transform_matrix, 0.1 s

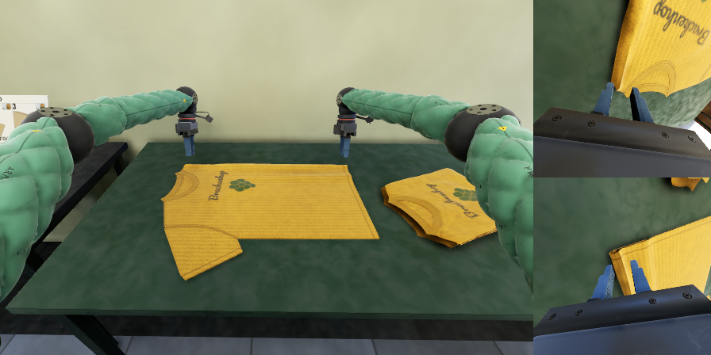R 998 -313 67, -37 0 -93, -93 1 37, 30. L 1005 309 68, -36 0 -93, -93 0 36, 30. Base. Head 0 36. Camera 157 0 564, 81 0 -59, 0 -100 0
right matrix: -0.008 -0.930 -0.367 0.998 -1.000 0.009 0.001 -0.313 0.003 0.366 -0.930 0.067; gripper: 0.030
left matrix: -0.001 -0.932 -0.363 1.005 -1.000 0.000 0.003 0.309 -0.003 0.363 -0.932 0.068; gripper: 0.030
base: 0.000 0.000 0.000
head: -0.001 0.620

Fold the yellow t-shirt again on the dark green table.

right matrix: -0.008 -0.951 -0.310 0.997 -1.000 0.009 0.001 -0.313 0.002 0.310 -0.951 0.082
left matrix: -0.001 -0.952 -0.306 1.004 -1.000 0.000 0.002 0.308 -0.002 0.306 -0.952 0.083
